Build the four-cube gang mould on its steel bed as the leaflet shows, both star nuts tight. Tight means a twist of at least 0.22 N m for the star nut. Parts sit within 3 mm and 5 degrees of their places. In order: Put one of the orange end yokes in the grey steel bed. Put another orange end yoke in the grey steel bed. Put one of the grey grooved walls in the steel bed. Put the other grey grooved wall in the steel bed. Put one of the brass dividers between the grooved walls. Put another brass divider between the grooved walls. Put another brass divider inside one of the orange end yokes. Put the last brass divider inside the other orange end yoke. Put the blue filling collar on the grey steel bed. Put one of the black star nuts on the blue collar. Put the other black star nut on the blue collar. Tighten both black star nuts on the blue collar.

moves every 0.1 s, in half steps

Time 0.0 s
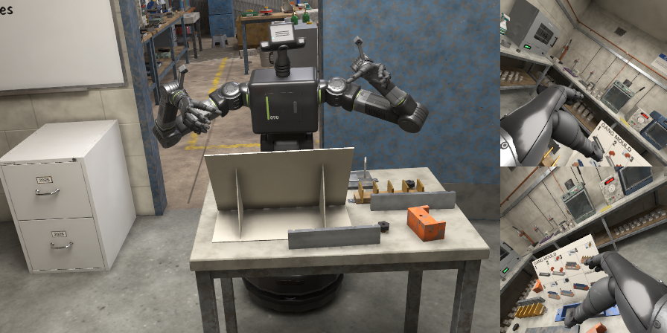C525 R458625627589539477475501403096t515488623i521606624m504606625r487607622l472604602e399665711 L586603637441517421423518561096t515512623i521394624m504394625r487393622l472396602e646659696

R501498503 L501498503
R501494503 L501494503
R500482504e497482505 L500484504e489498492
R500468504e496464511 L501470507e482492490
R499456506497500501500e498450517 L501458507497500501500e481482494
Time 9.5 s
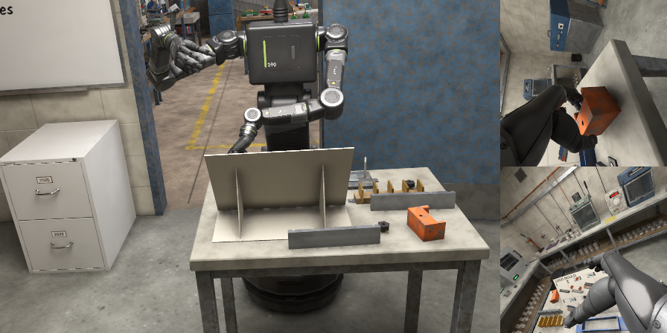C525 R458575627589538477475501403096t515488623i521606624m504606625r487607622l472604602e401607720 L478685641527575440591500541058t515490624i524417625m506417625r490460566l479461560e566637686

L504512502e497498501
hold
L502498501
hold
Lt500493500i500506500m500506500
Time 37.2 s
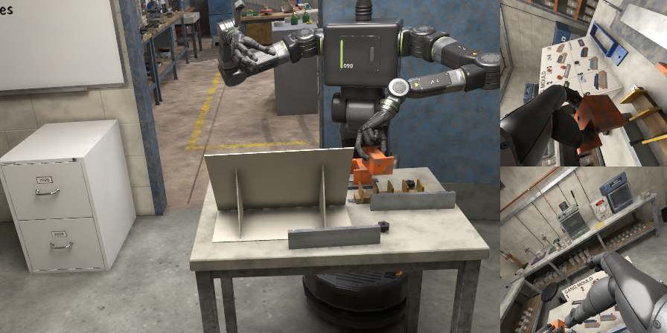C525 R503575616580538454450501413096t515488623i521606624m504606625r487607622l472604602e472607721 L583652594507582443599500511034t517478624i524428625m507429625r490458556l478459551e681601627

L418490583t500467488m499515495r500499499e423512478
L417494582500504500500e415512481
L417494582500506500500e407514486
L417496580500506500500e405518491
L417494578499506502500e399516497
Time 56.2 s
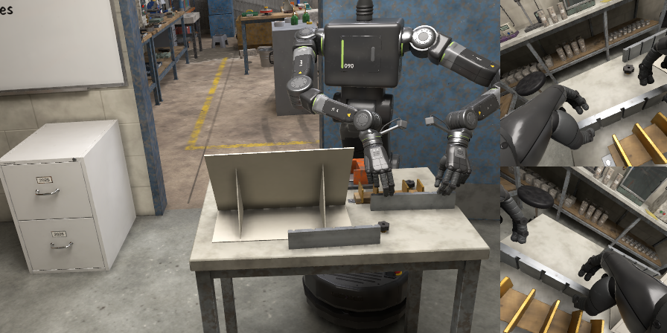C525 R593679583517599499495500400035t515522624i524572626m506572625r490540566l479539559e535619669 L634679581466594502505500600035t515478624i523428625m506428625r490460566l479461559e711620655

R499532502 L498532504
R498524504 L500526504
R498516504 L501516503
L499506502
R501500503
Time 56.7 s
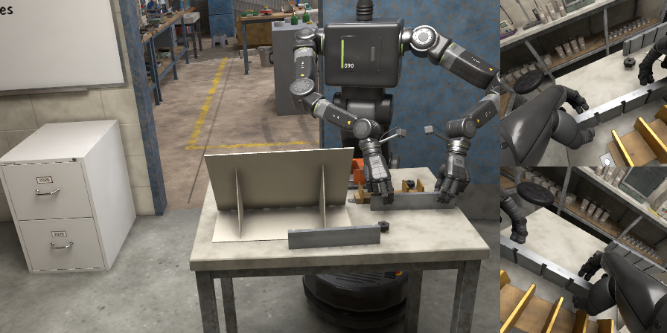C525 R593685583517599499495500400035t515522624i524572626m506572625r490540566l479539559e538622669 L634685581466594502505500600035t515478624i523428625m506428625r490460566l479461559e710623656

L499498502
Rt500502501i500496500m500498501 Lt500498500i500502500m500503500
Rt500504501i500494500m500496501 Lt500496500i500504500m500505500
Rt500505500i500494500m500495500 Lm500505500
Rt500506500i500494500m500494500 Lt500497500i500504500m500505500
Rt500506500i500494500m500494500 Lt500497500i500504500m500505500
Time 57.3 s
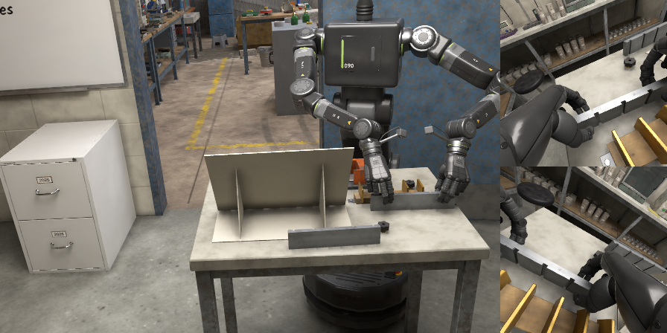C525 R593685583517599499495500400024t515527625i524565626m506566626r490540566l479539559e538622669 L634685581466594502505500600026t515474624i523432625m506434625r490460566l479461559e709623656

Rt500505500i500494500m500494500 Li500504500m500505500
Rt500505500i500494500m500494500 Lt500497500i500504500m500505500
Rt500505500i500498500m500494500 Li500504500m500505500
Rt500505499i500499499m500499499 Lt500497501i500504501m500505500
Rt500507498i499494498m500496498r500500499 Lt500497500i500504500m500500499
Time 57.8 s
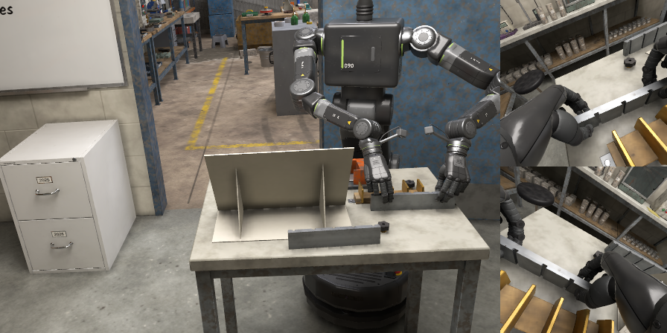C525 R593685583517599499495500400012t515533625i524561626m506560626r490540566l479539559e538622669 L634685580466594502505500600016t515470624i524438626m506440626r490460566l479461559e709623656

Rt502519493i498487496m500489495r500500497l500500498 Lt500496500i500505500m500499499
Rt503530486i497481493m499483492 Lt500495500
Rt504533484i496480492m499482491r500500497l500500497 Li500501500
Rr500500497 Lt500494498i499505498m500503499
Rr500500497l501501498 Lt502481493i498512495m499510496r500500498l500500498
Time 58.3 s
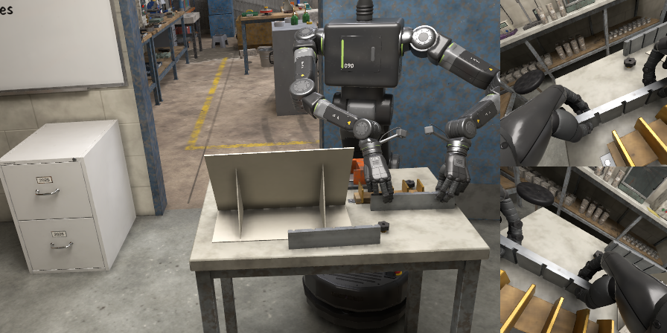C525 R593685583517599499494500400008t516535624i524559626m510559625r491540562l479539556e538622669 L634685581466594502505500600012t515467625i524440626m506439625r490460566l479461559e710623656

Rr500500497l501501498 Lt503470486i497518492m499515493r500500497l501500497
Rr500500497l500501498 Lt504468485i496519492m499515493
Li496519492m499515492r500500497l501499498
Rt504533484r499501498l500500498 Lt504468485r500500497l501500498
Ll500500498
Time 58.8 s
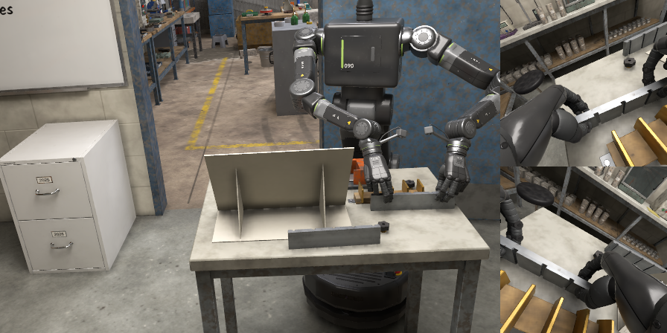C525 R593685583517599499494500400008t516535624i524559626m510559625r490540558l479540553e538622669 L634685581466594502505500600009t515465624i523441625m505441625r491460562l479460555e709623656

Lr500500497l500500498
Ri497482492m495483491r500501499l500501499
Lm501515493r499499497l500499498
hold
R500494504t505533484r500501499l500501499 L498494504
R500490504 L498490504r500499499l500499499
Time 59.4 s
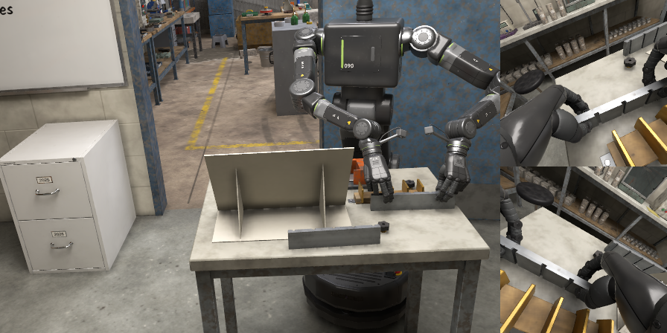C525 R593685583517599499494500400008t516535624i526558626m510559625r490542557l478542551e538622669 L634685581466594502505500600009t515465624i524441625m507441625r490459557l479459552e710623656

R501480503 L498480504
R501470503 L498470504
R499452502t505534483i495483493m495482490r500501499 L496452503t504468484r500499499
R497440505 L495438504
R494418506m497483491 L494418506
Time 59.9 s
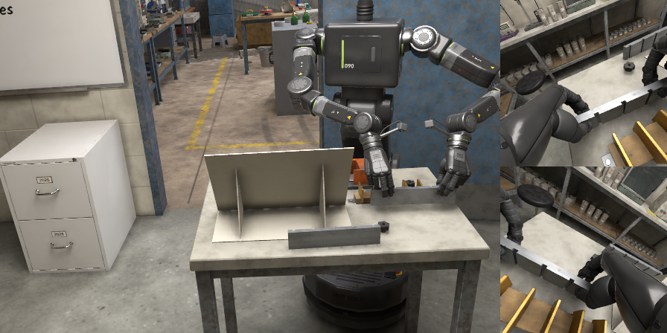C525 R593678583517599499495500400009t515535624i524558626m503558625r490543556l478542551e535620669 L634679581466594502505500600009t515465624i524441626m507441625r490458556l478458551e711620656

R491408509m502486493e472456489 L492408507
R484408512e467448489 L487408511
R477416517e462452495 L479416518
R462436527501500498500e449470506 L463438530
R445456538e433484518 L446458541
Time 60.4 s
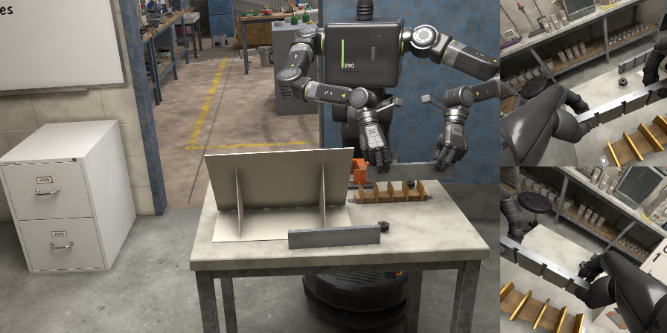C525 R589659586517599499495500400009t516535624i524559626m504559625r490543555l478542551e524610668 L629659584466594501505500600009t515465624i524441626m507441625r490458556l478458551e712615653

R430478549e422496530 L430478553
R425486555500498500500t505533483i496482492m502485492e421500537 L424486556e464528478
R421492557e420502543 L422494560500500500500e458534477
R421492557e423500549 L422494560e452538476
R423494558e426498553 L422494560500498500500e444540477
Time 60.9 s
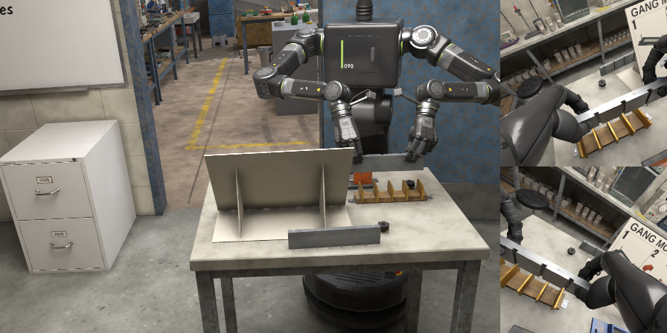C525 R570657599517599499496500400009t516535624i524558626m508558625r490543555l478542551e504610678 L611658597466594502505500600009t515465624i524441626m507441625r490458556l478458551e703623648

R423494558501498498500e428496557 L422494560e437540477
R424494556e432494561 L422494560e433540477
R421494557e435494565 L422494560e427540479
R423494558500498500500e439492567 L422492560499500502500e422538480
R423494558e443490571 L422492560e417534482
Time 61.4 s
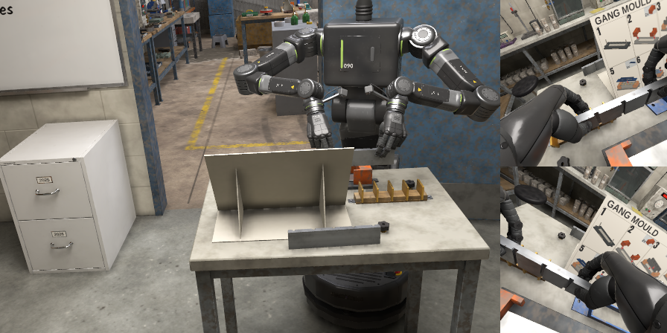C525 R550657613517598499497500400009t516535624i524558626m508558625r490543555l478542551e486609694 L591658612466594501503500600009t515465624i524441626m507441625r490458556l478458551e685633643

R423492558e446486573 L422494560500500500500e412532486
R425494555e453486574 L424494559e409528491
R428500552e459488571 L429500555500498500500e415526497
R438506546500498500500e466490566 L437506548e427522501
R457516533e480498546 L456518535e451518505
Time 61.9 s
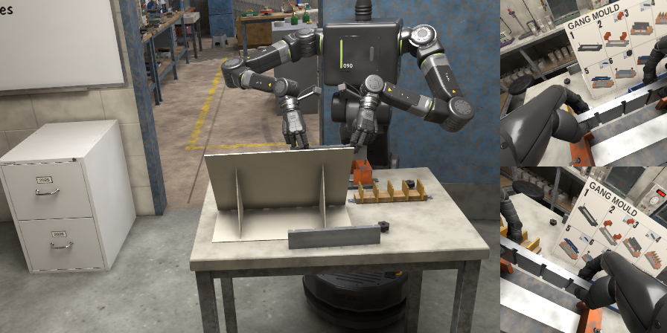C525 R531658626517598499498500400009t516535624i524558626m508558625r490543555l478542551e475606713 L572659625466594501502500600009t515465624i524441626m507441625r490458556l478458551e664641641

R475522521e490504526 L474522522e475514509
R492520510e499508511 L492522510e495510509
R503512504e501506503 L503512504e503506506
Re501502498 L504504500e504502502
Le501500498
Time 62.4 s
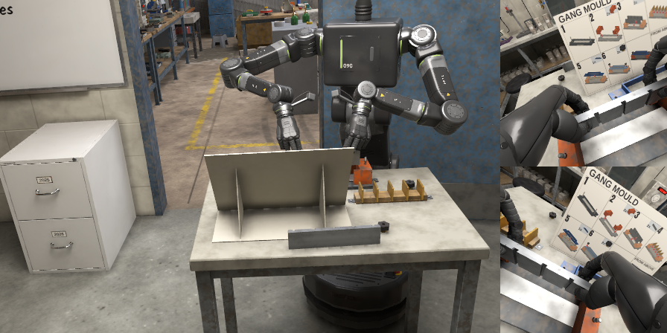C525 R528664629517599500498500400009t516535624i524558626m508558625r490543555l478542551e473608717 L569664628466594501502500600009t515465624i524441626m507441625r490458556l478458551e661643643

R502492501
hold
hold
R504496502 L503496504
R505500503 L504500505
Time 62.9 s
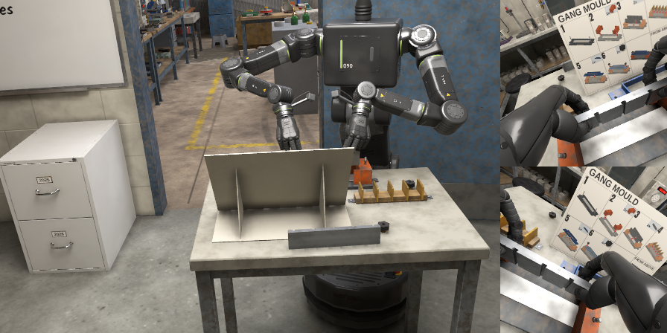C525 R528665629517599499498500400009t516535624i524558626m508558625r490543555l478542551e473608717 L569665628466594501502500600009t515465624i524441626m507441625r490458556l478458551e661643643

R504504505501498498500m497484492 L505506507
R504506505 L505508507
R504506505 L503506506
R504506502m499485493 L504504502
R504504502 L504504502m498516492r500499499
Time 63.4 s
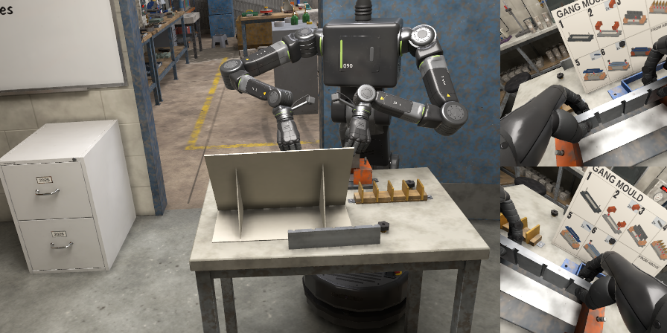C525 R528668629518598500499500400009t515535624i524558626m505558625r490543555l478542551e474609717 L569668629466594501502500600009t516465624i524441626m507441625r490458556l478458551e662644645

R504504502 L504506502
R501504503 L504504502
R500504500 L504502502500498500500
R502496501
hold
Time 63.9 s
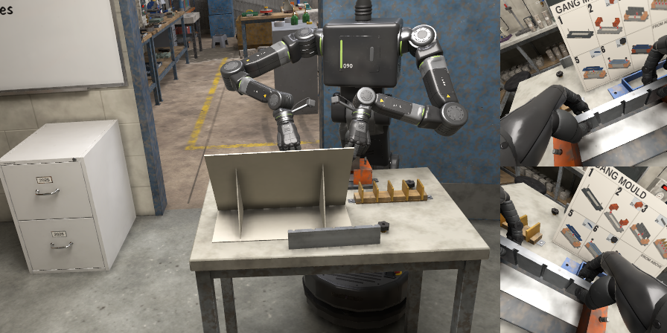C525 R528670629518598500499500400009t515535624i524558626m504558625r490543555l478542551e474610717 L569670629466594501501500600009t515465624i524441626m505441625r490457556l478458551e662645646

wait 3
Rt504533484
R504492500 L506492501
hold
hold
L504494500
hold
hold
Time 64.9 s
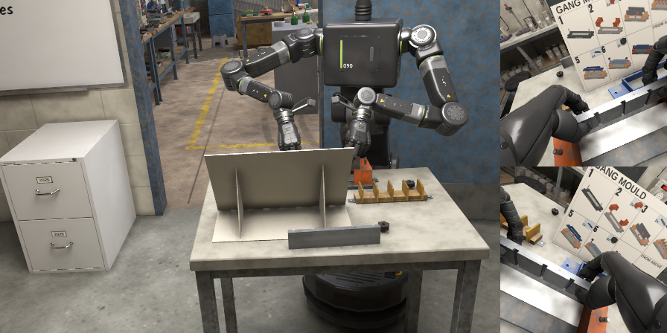C525 R529670629518598500499500400009t515535624i524558626m504558625r490543555l478542551e474611717 L569670629466594501501500600009t515465624i524441626m505441625r490457556l478458551e662645646

R502500501 L504502500
R502510501 L505512498
R503518499499502502500 L504520497499502502500
R501522498 L504522497
R502522496 L504524497e510502503
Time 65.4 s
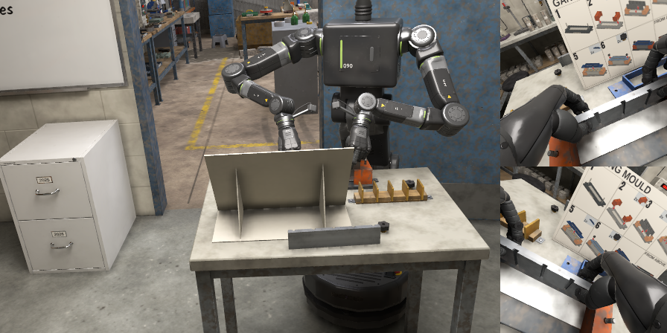C525 R529675628517598500498500400009t515535624i524558626m504559625r490543555l478542551e475613717 L569675628466594501502500600009t515465624i524441626m505441625r490457556l478458551e664646647

R501522498 L504522497e506500501
R501516498 L504516497
R503510499 L504512500
R502508501 L504510500
R502506501 L504508500
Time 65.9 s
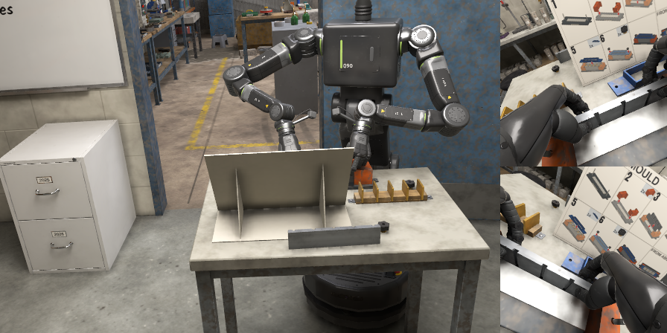C525 R529680628517598500498500400009t515535624i524558626m504558625r490543555l478542551e476616716 L569681627466594501502500600009t515465624i524442626m505442625r490457556l478458551e665647648

R502502501 L504504500
R502500501 L504500502
hold
hold
R502500501t503526489i498486495m501489495 L504502502t503475490i497515494m500512494
Rt501509497i499495498m501496498 Lt501491497i499505498m500504498
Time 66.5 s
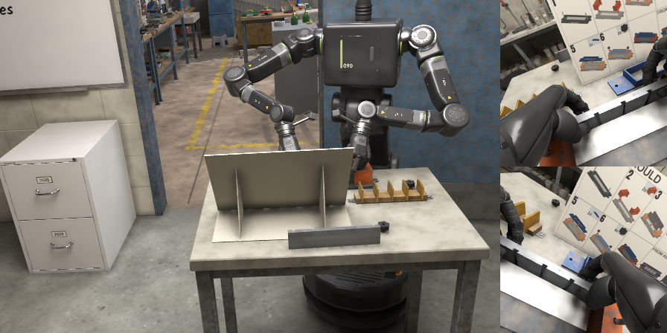C525 R529681628517598499498499400009t515534624i524558626m505558625r490543555l478542551e477617716 L569682627465594500502500600009t515465624i523442626m505442625r490457556l478458551e665648649

Rt500499500i500501500m500501500 L504500502t500501500i500499500m500499500
Ri499502500m499502500 Lt500501500m500499500
Rt500500499i500503500m499502500 Lt500501500i500498500m500498500
Rt500500499i500503500m499503500 Lt500501500i500498500m500498500
Rt500496500i500506500m500506500r500499502l500499501 Lt500505500i500494500m500495500r500501501l500501501
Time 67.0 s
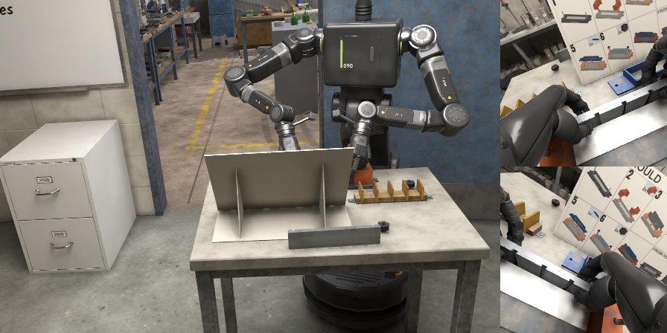C525 R529682628517598499498500400015t515531624i524561626m504561625r490543555l478542551e477617716 L569682628465594500502500600015t515469624i523439626m505439625r490457556l478458551e665648649

Rt500494500i500506500m501506500 Lt500507500i500494500m500494500r500503503l500501504
Rr500499505l501498505 Lt500505500m501495500r500502506l500501503
Rt500498500m501502500l501499503 Lt500501500r500501504l501501506
R502496501m501501500r500499507l501499506 L502496501r500500503
R502488501t500501500 L502488501r500499504
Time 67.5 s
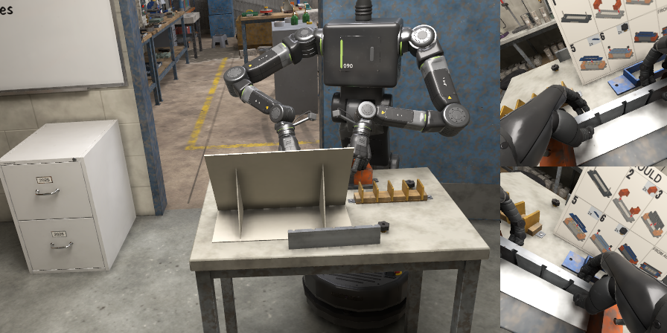C525 R529682628517598499498500400027t515525624i524567626m506567625r490541562l479540556e477617716 L569682628466594501502500600026t515474624i523433626m506433625r490460562l479460558e665648649

R502476501r500499503l500499504 L502476501
R501460503r500500502e491476500 L502460501r500500502l500501501
R503446504 L502446501r500500502
R502440501 L502440501r500501501l500500501e488480480
R502442501 L501442503e486480479
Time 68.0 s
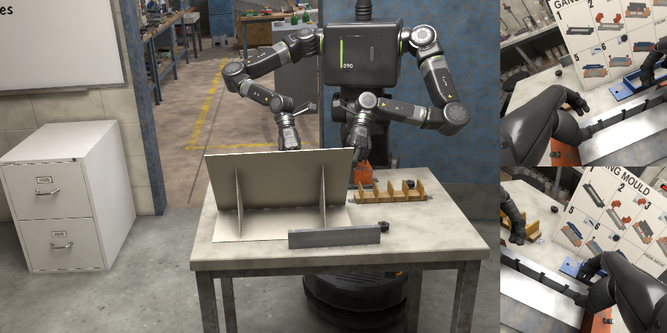C525 R529672628517598499498500400026t515526624i524567626m506567625r490541566l479539560e475611716 L570672627465594500502500600026t515474624i523433626m506433625r491460566l479461560e664645646

R502454501 L502452501
R502468501 L501466503
R502482501 L502482501
hold
L502498501
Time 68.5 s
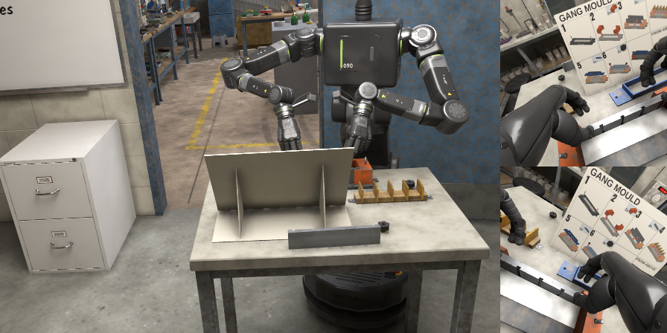C525 R529665628517598500498500400026t515526624i524567626m506567625r490541566l479539560e474608716 L569665628465594501502500600026t515474624i523433626m506433625r490460566l479461560e662643643

hold
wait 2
R512496520500502496500t500497500i500503500m500503500 L511498517500502500500t500503500i500497500m500497500
R521496541500502488500t500495500i500505500m500505500 L521498537t500505500i500495500m500495500
R530498566500504484500 L535498558500504500500
R538500580500506479500 L541498570500506500500e528510515
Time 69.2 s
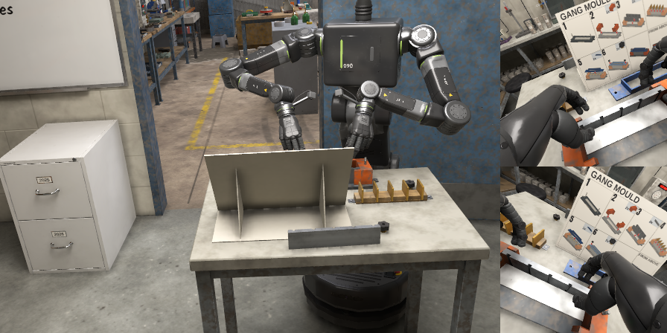C525 R532665635524597499496500400034t515522624i524571626m506572625r490541566l479539560e472609722 L573665634465594501504500600034t515478624i523429626m506428625r490460566l479461560e665645645

R535500574499506481500 L537498566501506498500e525508513
R528498554500504484500 L528498549e517508511
R515498526 L516498525500502500500e510502508
R507500508
hold
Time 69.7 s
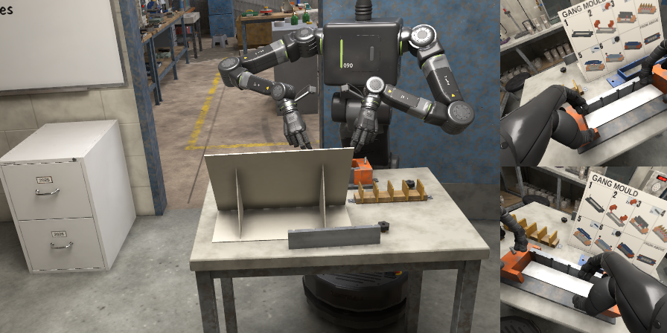C525 R538664647534594497493500400036t515521624i524572626m506572625r490541566l479539560e471610731 L579665644466594502507500600036t515478624i523428626m506428625r490460566l479461560e669646648

hold
hold
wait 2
R500500500 L500500500
hold
hold
